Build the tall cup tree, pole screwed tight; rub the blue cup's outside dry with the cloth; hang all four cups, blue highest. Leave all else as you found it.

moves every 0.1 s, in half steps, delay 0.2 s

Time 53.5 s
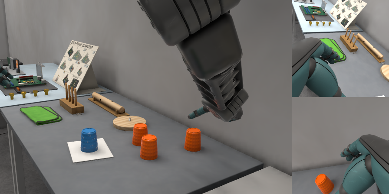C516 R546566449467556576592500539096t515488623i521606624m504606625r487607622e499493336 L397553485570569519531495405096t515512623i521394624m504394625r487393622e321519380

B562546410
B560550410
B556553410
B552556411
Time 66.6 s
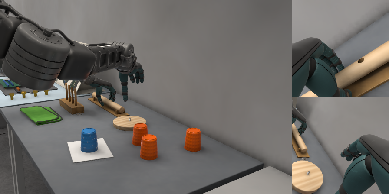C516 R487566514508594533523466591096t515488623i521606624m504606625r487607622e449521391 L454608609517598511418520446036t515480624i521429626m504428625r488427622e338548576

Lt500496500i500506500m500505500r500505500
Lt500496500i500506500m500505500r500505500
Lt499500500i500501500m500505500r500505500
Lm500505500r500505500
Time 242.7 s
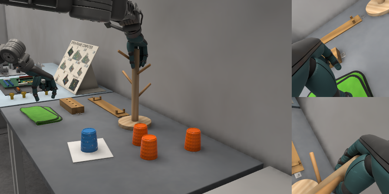C516 R490550551500600500535500594022t515528624i521564626m504565626r487560622e467494439 L396587554500600500424500435033t515486624i515420625m507456574r490460566e291552566

R498528498t504537483
R498534496t504535484
R498540496t504534485i498480492
R498544496
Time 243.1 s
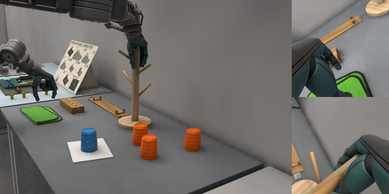C516 R490550551500600501535499594021t516529624i522564625m504565625r487559622e467494439 L397587554500600500424500435033t515486624i515420625m507456574r490460566e291552566

R496546496
R498542494t503537484
R498542492
R498544492t503539483i500480493
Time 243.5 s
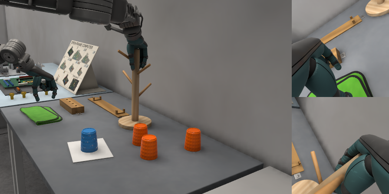C516 R490552552500600501535499594021t517528624i520562624m504563624r487559622e467495440 L397587554500600500424500435033t515486624i515420625m507456574r490460566e291552566

R498546492
R498546492
R498548492 L496500500
R498550492
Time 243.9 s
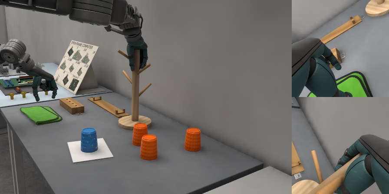C516 R490553552500600501535499594020t517528624i521562625m504563624r487559622e466496440 L397587554500600500424500435033t515486624i515420625m507456574r490460566e291552566

Rt503538484i498482493
R498550492
R498552492t502537484i499483493
R498552490
Rt502536485m500491497
hold
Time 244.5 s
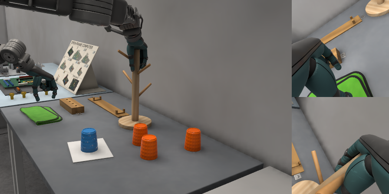C516 R490553552500600502535498594020t517527624i522561624m504563624r487559622e466496440 L397587554500600500424500435033t515486624i515420625m507456574r490460566e291552566

hold
Ri498485494
R498552490496510502500
R498552490496518502500
R496552490494524502500
R496554488494526502500
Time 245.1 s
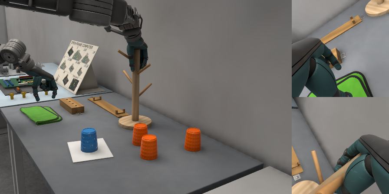C516 R490553552500600502540498592020t517527624i522561624m503563624r487559622e466496440 L397587554500600500424500435033t515486624i515420625m507456574r490460566e291552566

R496554488494528502500
R496554488494528502500
R496554488494528502500
R496554486494528502500
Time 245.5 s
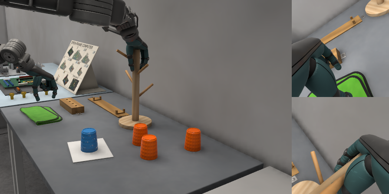C516 R490553552501600502555498584020t516527624i522561624m503563624r487559622e466496441 L397587554500600500424500435033t515486624i515420625m507456574r490460566e291552566

R496554486494528502500
R496556486494528502500
R497556484494524504500
R494504496500492500500
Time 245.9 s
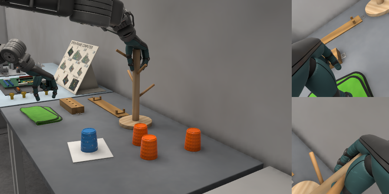C516 R491553553501600503568497574020t514528624i522561624m503564625r487559622e466497443 L397587554500600500424500435033t515486624i515420625m507456574r490460566e291552566

hold
hold
Rt502533486i498483493
R498506500
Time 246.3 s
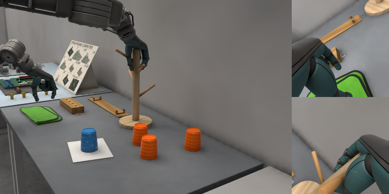C516 R490553552501600503565497576019t516529624i522562625m503565625r487559622e466497442 L396587554500600500424500435033t515486624i515420625m507456574r490460566e291552566

R496508498t501531487i499484494
R498514500t501530488
R498520500i499485494m502489496
R496526498
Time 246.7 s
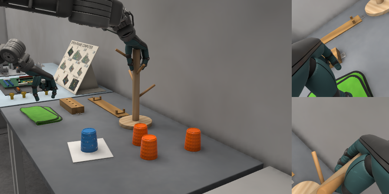C516 R490553553501600503565497576019t516529624i522561625m503565625r487559622e466497442 L397587554500600500424500435033t515486624i515420625m507456574r490460566e291552566

R496532498t501529489i498486495m501490497
R496536498t503530489
R496542496t503530488
R496548496
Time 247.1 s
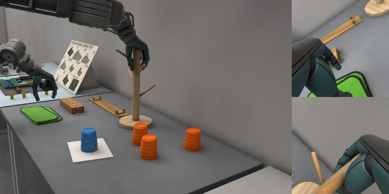C516 R491553553501600504565496576020t515528624i521561624m503564625r487559622e466497442 L397587554500600500424500435033t515486624i515420625m507456574r490460566e291552566

R494550494496504502500
R494552494494508502500
R494554494494512502500t503533488i499487495
R494554494494514502500
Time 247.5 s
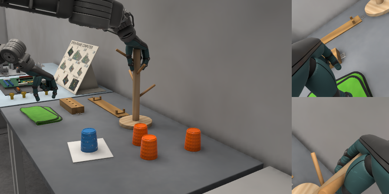C516 R491553553501600505566496575020t515527624i521560624m503564625r487559622e466498442 L397587554500600500424500435033t515486624i515420625m507456574r490460566e291552566

R494554492494516502500
R494554490494516502500
R494556490494518504500
R494556488494520504500
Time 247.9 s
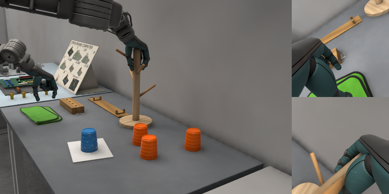C516 R491553554502600505573495569020t514527624i521560624m503564625r487559622e465498444 L397587554500600500424500435033t515486624i515420625m507456574r490460566e291552566

R494556488494518502500
R494556486494514502500
R494504496500500500500
hold
